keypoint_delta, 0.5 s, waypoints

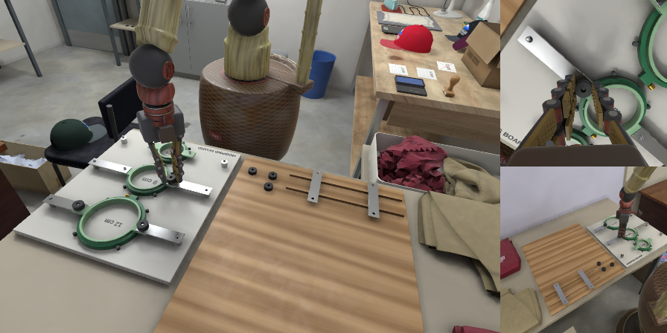R -182 496 555, 0 100 0, -88 0 -48, 22. Base. Camera 559, 3 64 77, 100 -4 0

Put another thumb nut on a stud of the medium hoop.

R501501501489499454510499544 B500500500
